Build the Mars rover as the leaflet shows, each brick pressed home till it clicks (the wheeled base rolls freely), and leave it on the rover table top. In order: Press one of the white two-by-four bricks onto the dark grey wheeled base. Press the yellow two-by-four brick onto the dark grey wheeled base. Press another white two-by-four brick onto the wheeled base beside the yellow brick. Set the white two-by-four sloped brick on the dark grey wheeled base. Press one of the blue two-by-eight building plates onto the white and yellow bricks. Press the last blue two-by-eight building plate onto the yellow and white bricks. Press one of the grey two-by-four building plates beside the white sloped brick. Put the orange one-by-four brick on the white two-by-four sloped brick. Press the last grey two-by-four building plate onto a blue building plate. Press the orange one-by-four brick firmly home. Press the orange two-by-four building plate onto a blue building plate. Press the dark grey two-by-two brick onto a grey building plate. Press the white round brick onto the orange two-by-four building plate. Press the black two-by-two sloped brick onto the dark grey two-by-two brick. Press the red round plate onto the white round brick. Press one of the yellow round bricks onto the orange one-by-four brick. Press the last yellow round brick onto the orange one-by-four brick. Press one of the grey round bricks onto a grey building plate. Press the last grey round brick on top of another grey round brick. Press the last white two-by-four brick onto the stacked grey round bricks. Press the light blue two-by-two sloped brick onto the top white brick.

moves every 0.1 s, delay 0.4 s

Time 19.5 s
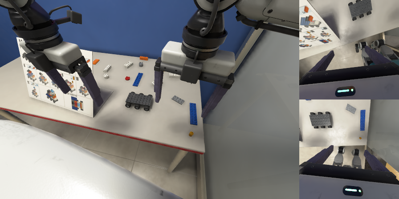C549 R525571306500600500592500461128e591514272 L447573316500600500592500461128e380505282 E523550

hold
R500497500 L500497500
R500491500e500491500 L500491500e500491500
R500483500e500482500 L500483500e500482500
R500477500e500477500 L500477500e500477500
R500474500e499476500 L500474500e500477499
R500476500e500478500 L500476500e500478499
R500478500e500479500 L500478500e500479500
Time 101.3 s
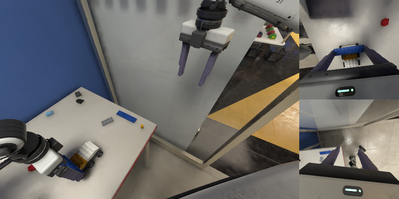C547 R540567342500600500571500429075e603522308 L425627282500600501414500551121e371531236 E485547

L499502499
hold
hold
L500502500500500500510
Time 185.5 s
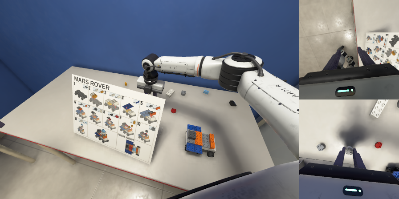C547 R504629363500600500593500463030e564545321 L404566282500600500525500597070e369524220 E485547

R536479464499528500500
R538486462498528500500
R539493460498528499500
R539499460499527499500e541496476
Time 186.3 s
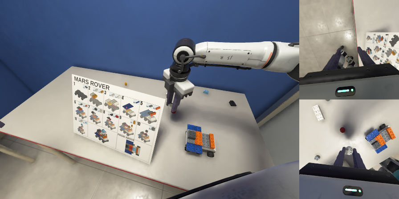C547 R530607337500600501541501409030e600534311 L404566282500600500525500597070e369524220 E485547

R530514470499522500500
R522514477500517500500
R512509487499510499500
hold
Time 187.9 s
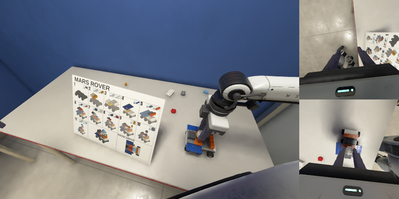C547 R557617310501600499475500403030e627538287 L404567282500600500525500597070e369524220 E485547

R500505500501500501500
R500502501
hold
hold
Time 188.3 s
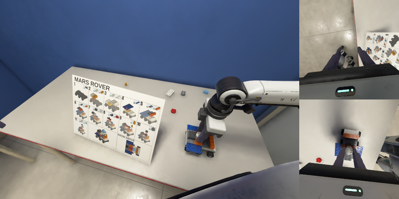C547 R557622310501600499475500403030e626539288 L404567282500600500525500597070e369524220 E485547

hold
hold
R501505500
R501508500
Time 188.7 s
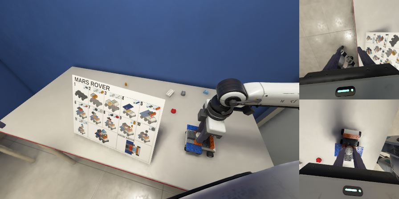C547 R557622311500600500475500403030e627539287 L404567282500600500525500597070e369524220 E485547

R501510500
R500510500
R501510500
hold
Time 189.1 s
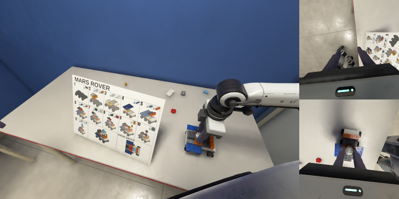C547 R557623311500600500475500403030e627539287 L404567282500600500525500597070e369524220 E485547

R503505500
R502502500
R501501500
hold
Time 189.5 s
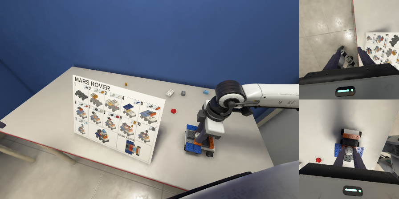C547 R556623311499600501475501403030e627540288 L404567282500600500525500597070e370524220 E485547

hold
R501501500499500499513
hold
hold
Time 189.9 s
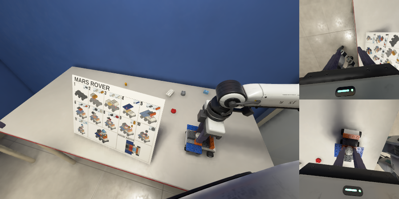C547 R556623311499600501475500403030e627540287 L404567282500600500525500597070e369524220 E485547

R500501500500500500500
R500498500
R500487500500501500500
R502476502500504500510
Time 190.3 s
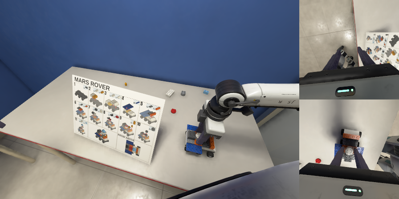C547 R557623311500600500475500403043e626540287 L404567282500600500525500597070e369524220 E485547

R512477510500515501500
R523484520501526502500
R529491525501531502500
R530495526501533502500
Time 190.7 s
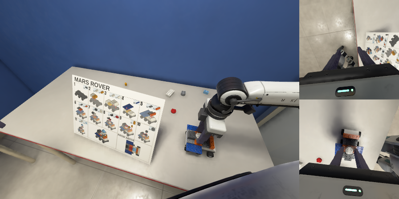C547 R557620311500600500474500404052e627539287 L404567282500600500525500597070e369524220 E485547

R530497526502533501500
R530498526502532501500
R531499526502532501500
R531499527502532500500
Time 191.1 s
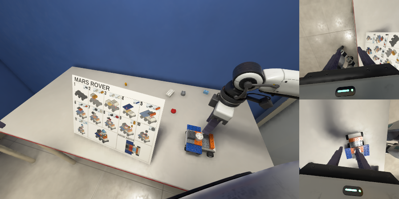C547 R567613319497600502439500421053e631537279 L404567282500600500525500597070e369524220 E485547

R531499527503532500500
R531499526503532500500
R532500526503533500500
R532500526503533499500
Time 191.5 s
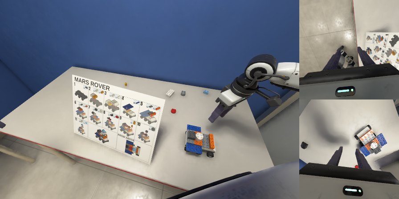C547 R580613331497600505409499460053e634537274 L404567282500600500525500597070e369524220 E485547

R532501526502532499500
R531502526502532499500e497498510
R531504526503532498500e496498512
R532505525503532498500e495499514
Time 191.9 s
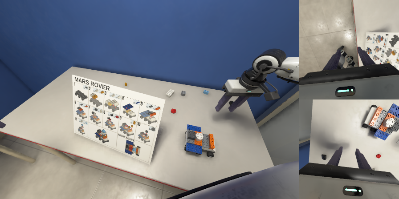C547 R594612342500600510400500508053e634537273 L404567282500600500525500597070e369524220 E485547

R532507524502532498500e493501516
R531509525502532498500e491500520
R530512524502532497500
R529514523502532497500
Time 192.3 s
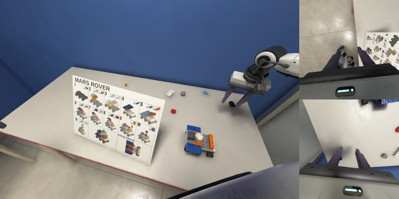C547 R608614354507599511416500554053e632537277 L404567282500600500525500597070e369524219 E485547

R528518521501532497500
R527521520501532497500
R523522517501529497500
R518521513501525497500
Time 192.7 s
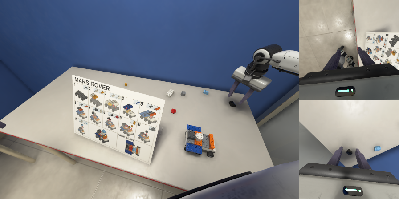C547 R621618364514599508452500588053e628537285 L404567282500600500525500597070e369524220 E485547

R510513508501515498500
R503505503
hold
hold
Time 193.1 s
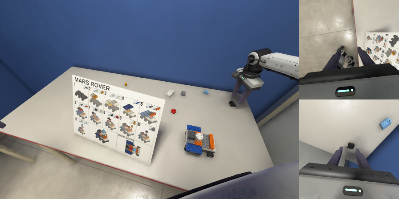C547 R632627372520598500496501600053e618541298 L404567282500600500525500597070e369524219 E485547

hold
R499507500
R498514500
R498516501
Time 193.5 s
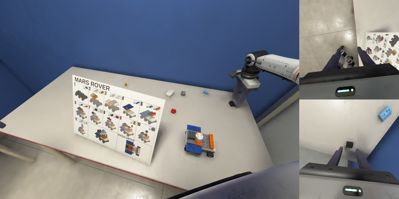C547 R634629373521598499505500600053e614544302 L404567282500600500525500597070e369524220 E485547

R499513501
R499512500
R500512500
R500508500
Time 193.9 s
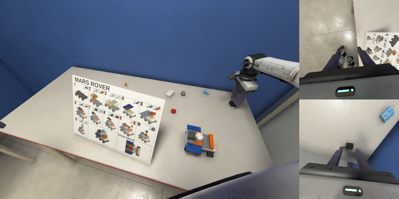C547 R633633373521598499504500600053e613545302 L404567282500600500525500597070e369524220 E485547

hold
hold
R501500499500500500460
R501500500500500500460
